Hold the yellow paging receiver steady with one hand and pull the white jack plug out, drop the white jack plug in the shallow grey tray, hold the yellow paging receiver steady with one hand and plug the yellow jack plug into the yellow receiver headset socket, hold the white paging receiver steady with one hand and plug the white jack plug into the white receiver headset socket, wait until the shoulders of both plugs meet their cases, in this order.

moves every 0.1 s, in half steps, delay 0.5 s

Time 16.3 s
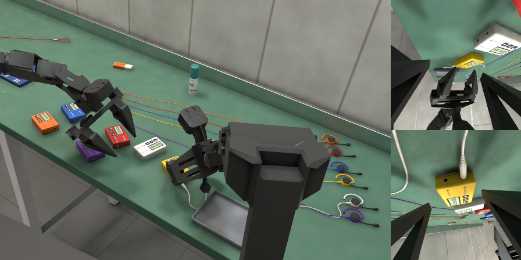C539 R502662413459573555420500440066 L472650418571564471549483585066

R491478507506498500460
R487472499506498500460
R488472497506500500490
R490472498506500500490
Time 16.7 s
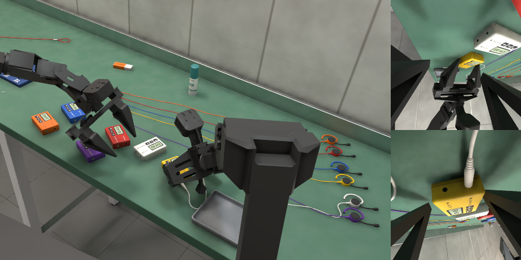C539 R501665415459573554420499440066 L472650418571564471549483585066

R492472503506500500490
hold
hold
hold
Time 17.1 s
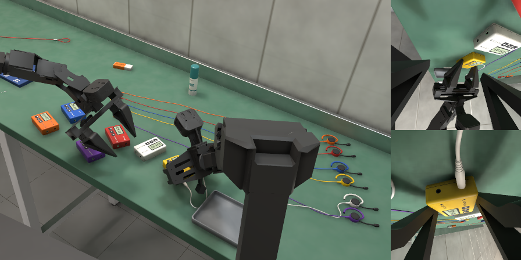C539 R500665415459573554420500440045 L472650418572564471549483585066

hold
R489450506508490501500
R481434505508476501500
R459448495508450501500
R447476488506434500500
R455510482503444499500
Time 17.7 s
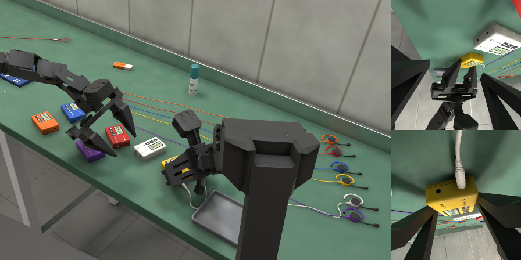C539 R500665414459573554420500440045 L472650418572564471549483585066

R470532484498466499500
R485528490498486499500
R490516494498494499500
L507470509
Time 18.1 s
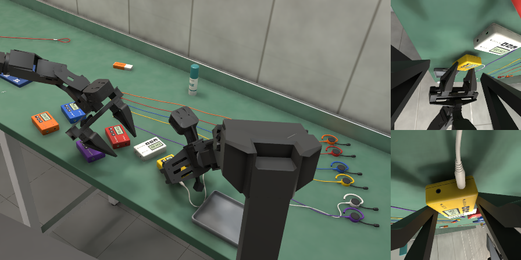C539 R496662413453573549428499431045 L472650418572564471549483585066

hold
hold
R494500500501496498519 L525474501500500494500
R494488504504498500500 L544482492498500495500
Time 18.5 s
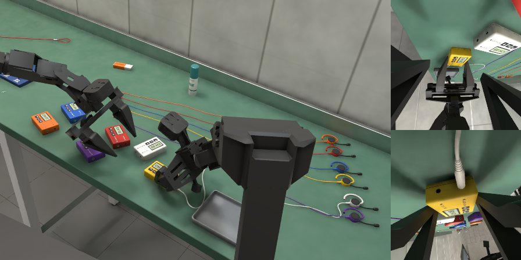C539 R491665410443574536446499416045 L472650418572564471549483585066

R493476508 L567494483
R496472505506500500500 L583506470496500494500
R508458497506502500500 L586516461496502494500
R522442483505504498500 L582522461496502494500
R543436463503508497500 L564516469
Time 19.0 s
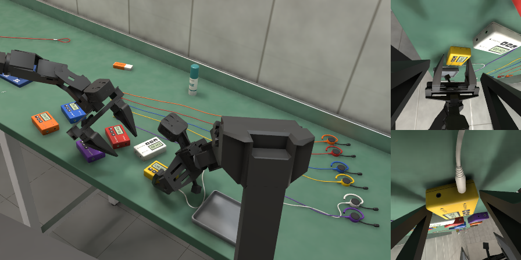C539 R491666409443574536446499416063 L473650419572563471549483586066

R559442450502510494500 L545506479
R558456452 L528490490
R543470461504506495500 L517476494501500492500
R525478475
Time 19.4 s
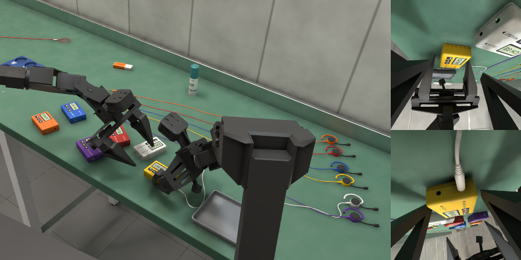C539 R492665409443574536446499416063 L484656416572563470548487587066

hold
R507482498
L511466494
hold
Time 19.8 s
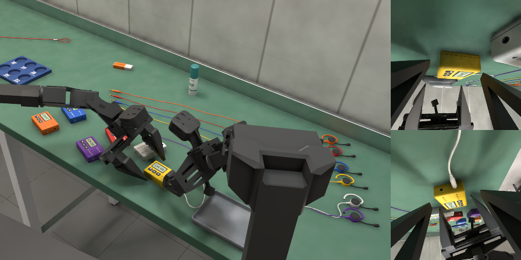C539 R499659401446576537442500418063 L490662413571563469549487587066

hold
R497492512504500500460 L510464496498500493460
R492504520504502501460 L512462498499500491460
R484516528502502501460 L512460498499500491460
R477522532502502501486 L509468499500500494490
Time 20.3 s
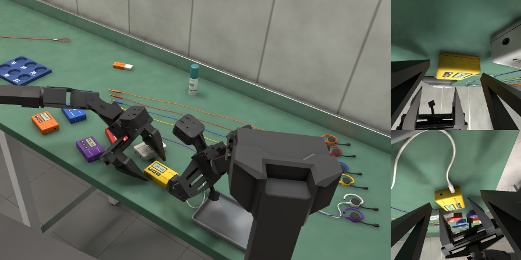C539 R501659398447576537442500419063 L490662413571563469548487587066

R477516530 L497512501501502503490
R483508526 L488554502502504512490
L486564503501504513500
L486564503
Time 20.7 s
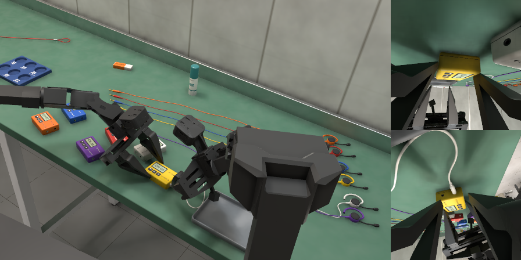C539 R501660399448576538441499419024 L490663413571563469548488587047

hold
hold
L484564502
hold
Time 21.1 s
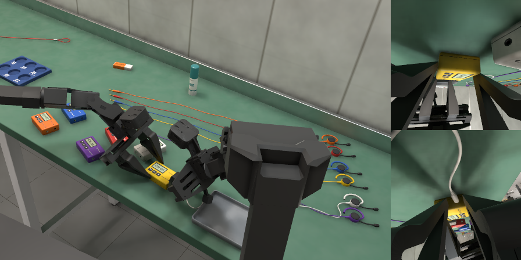C539 R498665401448577537440498420020 L490663413571563468549488586047

hold
R495482507506500500480
R497478501508500501500
R498476499
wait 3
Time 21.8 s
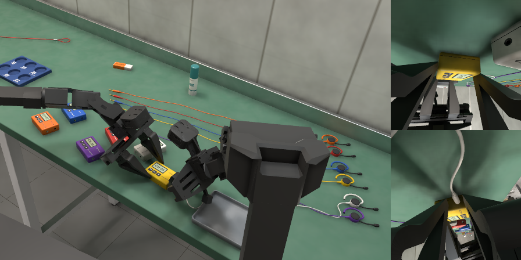C539 R498665402448577537440498420020 L490663413571563468549489586046

R518482498504502500500 L471590525503500519500
R538488496503504497500 L459610548503498525500
R557494492502508494500 L452618571504496527500
R571496489502510494500 L446622593504492527500
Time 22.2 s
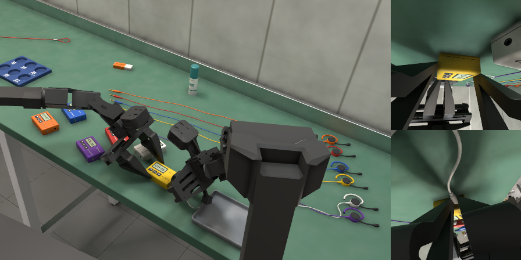C539 R498665401448577538440499420005 L490663412571563468549488586046

R566494492 L448622589
R546488497 L452620573505494526500
R504474495506498500500 L455618542503498525500
R479468494507492503500 L461610517502502522500
R477464493509492506500 L470590505502502518500
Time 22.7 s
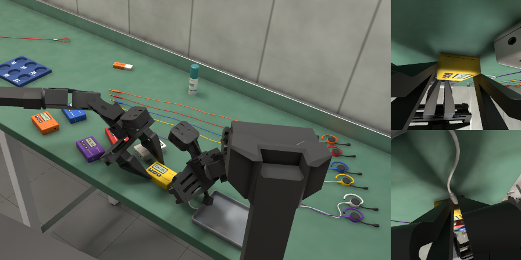C539 R499665400448577538440499420005 L490663412571563468550488586046

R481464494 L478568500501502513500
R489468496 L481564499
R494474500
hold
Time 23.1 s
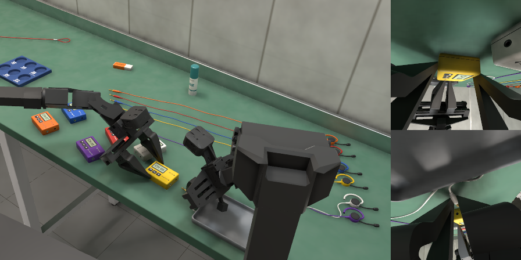C539 R507666398451578539437499423005 L490663413570563468550489586046

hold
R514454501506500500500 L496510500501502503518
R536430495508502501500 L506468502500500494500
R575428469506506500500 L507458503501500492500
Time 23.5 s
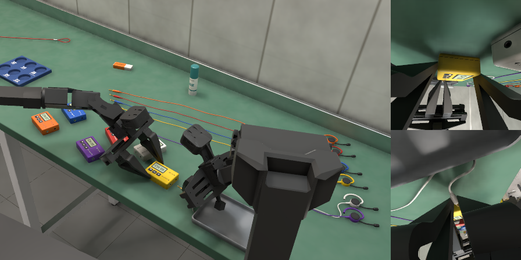C539 R504663397448576539439499421006 L490663413571563468550489586046

R608452444504510500500 L506448496
R620508431500512500500 L494424504
R611554436497514501500 L478396517501498492500
R573564458 L456372547500492494500
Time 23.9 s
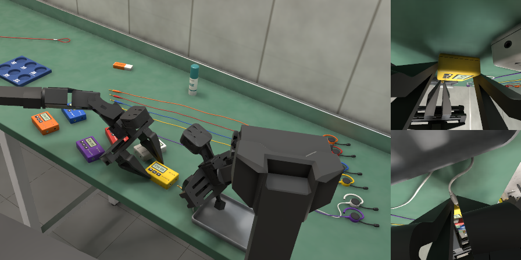C539 R504662397448576538440499420005 L490663413571563468549489586046

R533556476497508503500 L440358586498484495500
R507530492 L428372622496480499500
L423398646496478500500
R500506500 L421428650497478503500
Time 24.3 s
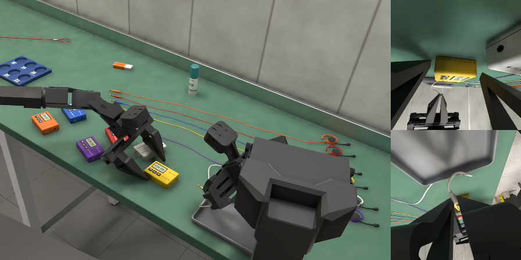C539 R517656389449576541437500422005 L489663413571563468549489586064

L424454648497478503500
L424480642495480507500
L426498638494480509500
L428496637495480507500
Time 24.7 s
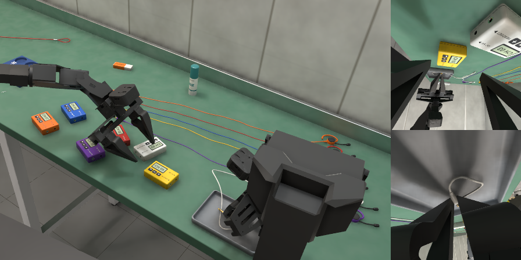C539 R526665384450576542434498425005 L481652421570564470546492588064

L433496637498478506500
L438500628498480506500
L445500616499482504500
L458494595499486502500
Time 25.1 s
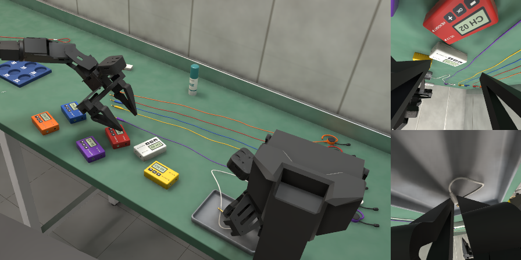C539 R526665384450575543433498425005 L469652444569568475536498593064

L467488573500488500500
L482482546
hold
hold
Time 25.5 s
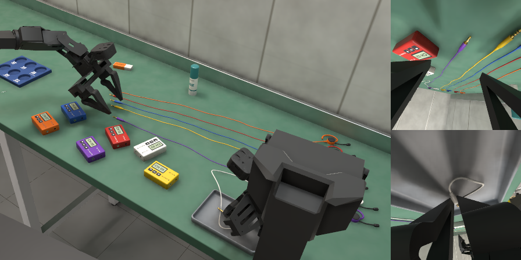C539 R526665384450575543433498425005 L458655465567572480525503597064

hold
R501506496498500499515 L506470507504500495460
L509470504504500495460
R501506496 L519476501504500495461
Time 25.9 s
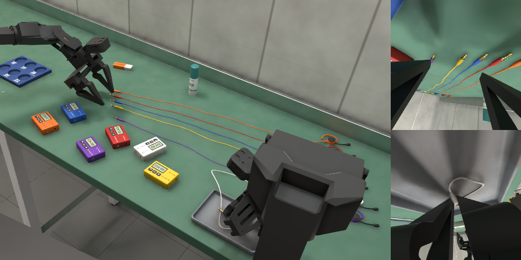C539 R526665384450575543433498425005 L451658477565574484519505598064

L534484496504502495500
L544496492
L551504486506504496500
L548502487
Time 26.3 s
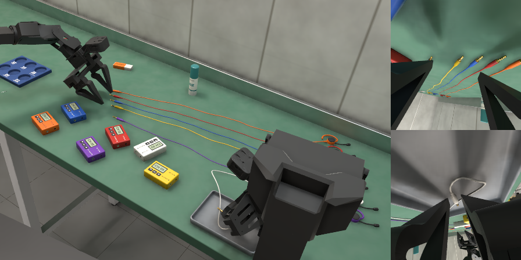C539 R526665384450575543433498426020 L451658478565574484518506598044

L538496491506502496500
L527486498
hold
hold
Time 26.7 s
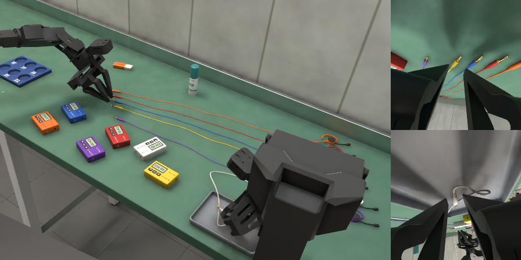C539 R526665384450575543433498426020 L454661478565574484518505598020

hold
L510468502504500495480
L508466501
hold
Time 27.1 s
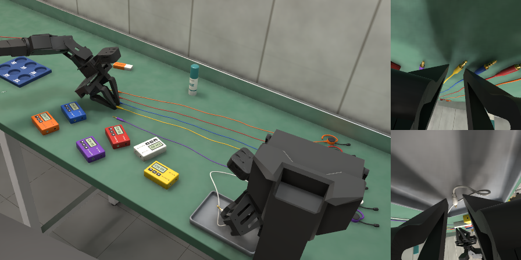C539 R526665384450575543433498426020 L458665476564575484519504598020

L510464502
hold
hold
hold
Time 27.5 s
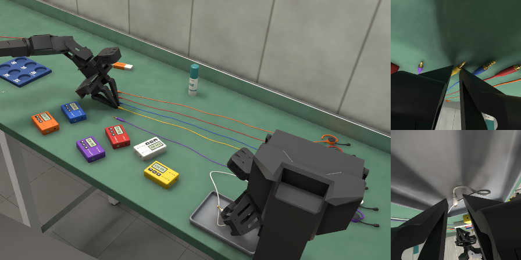C539 R526665384450575543433498426020 L458665476564575484519504598006

L510466502503500493500
hold
hold
hold
R489468511503498499500 L513428494505502493500
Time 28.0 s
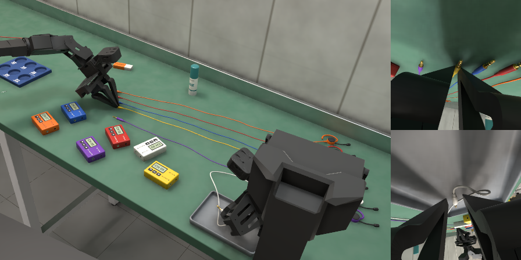C539 R526665384450575543433498426020 L458664477564575484519504598005

R472436528507496498500 L519390486506502491500
R434424551507488498500 L531356459506504490500
R398428574507480498500 L546336428509508488500
R371452580505474498500 L561342395510512487500
R362468583505474498500 L569368370510514487500
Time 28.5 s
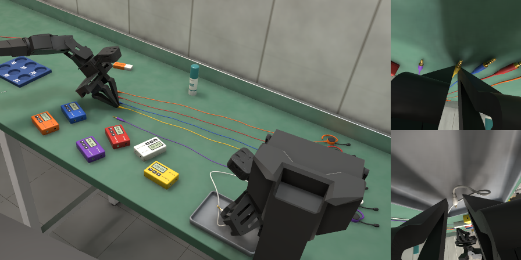C539 R526665384450575543433498426020 L458664476564575484519504598005

R361482585503474497500 L566408356507514488500
R364486584505474498500 L556440348506514491500
R369486581505476498500 L541462346505512493500
R378488574505478498500 L530472348503512493500
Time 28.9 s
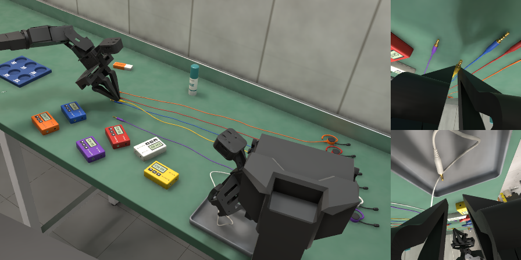C539 R516657391448575540437497422020 L460654471563575483520506598005

R400488563505482498500 L522478352504512491500
R426488550504486500500 L517492360504512491500
R456488536 L514524383503512493500
L513550408502510494500
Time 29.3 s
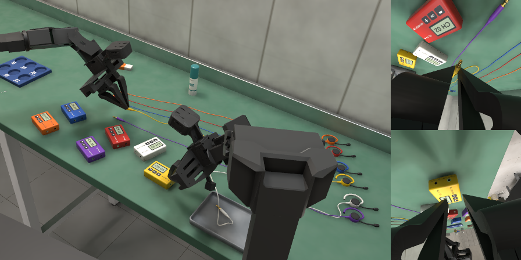C539 R495656403443576531449497414020 L469648449563575479527504596005

L516538444501506492500
R491482512 L517522472501504492500
L514506491
R492482510 L512490498
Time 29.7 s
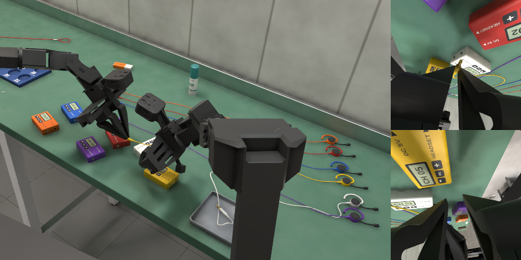C539 R480657411441577526457498410020 L471654426561576475534504594005

hold
hold
L510470502503500493515
L509466504
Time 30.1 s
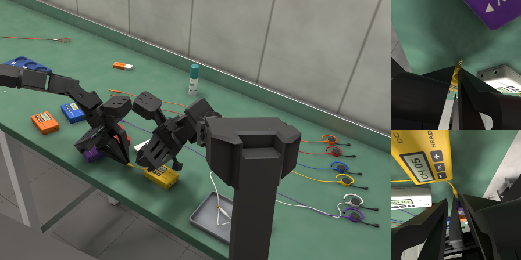C539 R479657412441577525458498409020 L473663417561575473538503593005

L509464504
L507454503504502491500
L496408509509508478500
L483358515513514462500
L479336522514514454500
L480348529511508455500
L486394525506502468500
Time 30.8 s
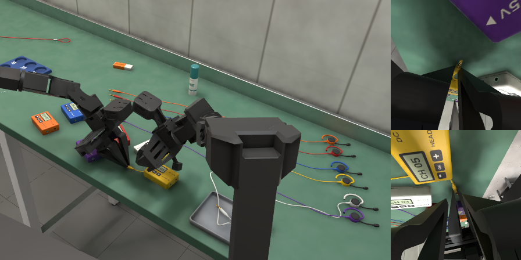C539 R479657412441577525458498409020 L473665417560575473538503593005

L492428514
hold
hold
R483490515506496500500 L502448505502500490540
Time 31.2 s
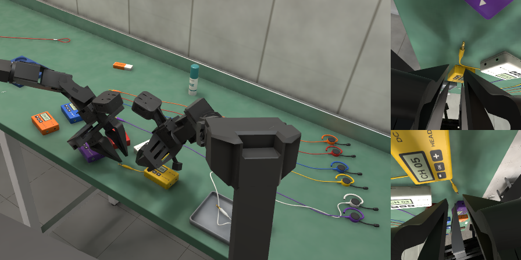C539 R479657412441577525458498409020 L471655417566569471545493589020

R472500521508492501500 L504448506504500491540
R458516524508488501500 L504448506504500491532
R451524526507486503500
R456522524506488502500
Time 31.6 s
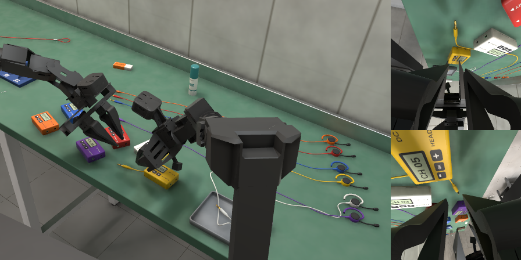C539 R479657412441577525458498409020 L468648419572563471546488588020

R466512521506490502500
R478500517
hold
R489484513
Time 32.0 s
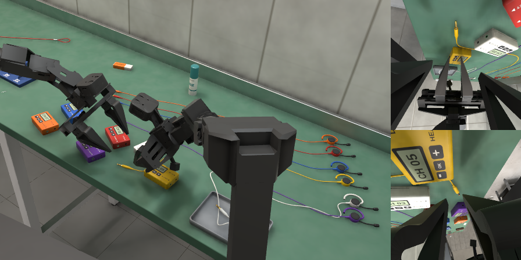C539 R477660414441577524460499408020 L468648419572563471546488588063

hold
R491480512507498503480
R492478510
R494474509506500500500
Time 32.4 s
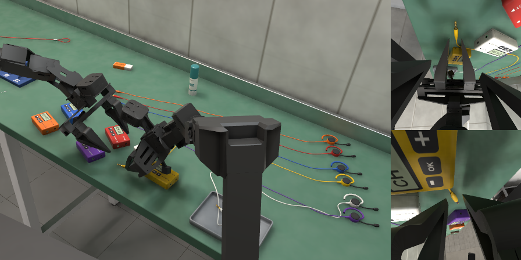C539 R472665415440577521466499406020 L468648419572563471546487588064

R496478505
hold
hold
hold
